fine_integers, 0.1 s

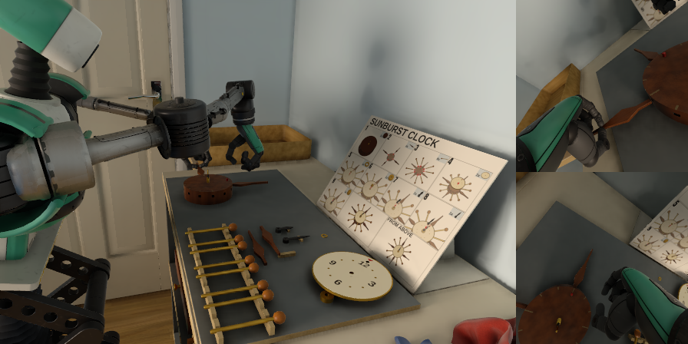R 526 174 109, -49 9 -87, 85 -16 -50, 8, tips 18 31 106, 18 63 108, 6 44 74, -10 40 66, -21 39 59. L 452 404 32, 12 0 -99, -99 -6 -12, 0, tips 17 -37 106, 19 -54 108, 7 -45 63, -10 -43 56, -22 -42 51. Base. Camera 275 -771 457, 30 89 -34, 95 -31 3
52582,17397,10950,-20819,-17277,4700,776,1796,3085,10645,1791,6328,10807,647,4394,7377,-981,3982,6575,-2148,3926,5925,45232,40418,3195,-22319,20942,-1324,0,1731,-3745,10610,1891,-5438,10782,650,-4486,6262,-982,-4314,5599,-2176,-4163,5053,0,0,0

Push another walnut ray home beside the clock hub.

52582,17397,10953,-20819,-17277,4699,786,1801,3089,10645,1773,6264,10800,644,4407,7353,-985,3975,6575,-2128,3927,5928,45216,40288,3144,-22297,20916,-1434,0,1970,-5329,9650,2227,-3936,9685,648,-4488,6255,-993,-4336,5594,-2103,-4088,5114,0,-8,2
